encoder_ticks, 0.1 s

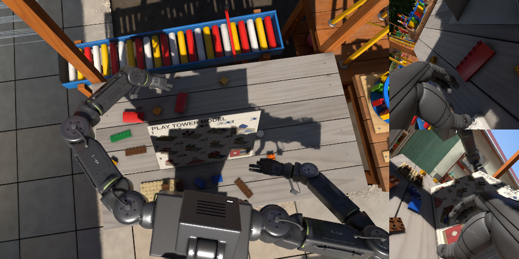R joints 67 100 -110 130 154 -43 -116, 244 -225 852, 4 49 -87, 7 87 49, 42, tips 13 12 104, 20 67 105, 5 67 105, -9 34 55, -18 33 50. L joints 81 52 -100 81 123 -49 -82, 561 221 831, 21 0 -98, 0 100 0, 42, tips 13 -12 104, 20 -67 105, 5 -67 105, -9 -34 56, -18 -33 50. Torso joints 672. Base. Camera 192 45 1933, 17 1 -98, 11 -99 1
2811,3191,795,3528,3799,1562,730,42,13,12,104,20,67,105,5,67,105,-9,34,55,-18,33,50,2975,2634,911,2966,3447,1494,1114,42,13,-12,104,20,-67,105,5,-67,105,-9,-34,56,-18,-33,50,672,0,0,2048

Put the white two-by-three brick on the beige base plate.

2811,3191,794,3528,3800,1562,729,43,13,12,104,20,67,105,5,67,105,-9,34,55,-17,33,50,2950,2595,940,2849,3479,1450,1051,42,13,-12,104,19,-67,105,5,-67,105,-9,-34,55,-18,-32,49,672,0,0,2048
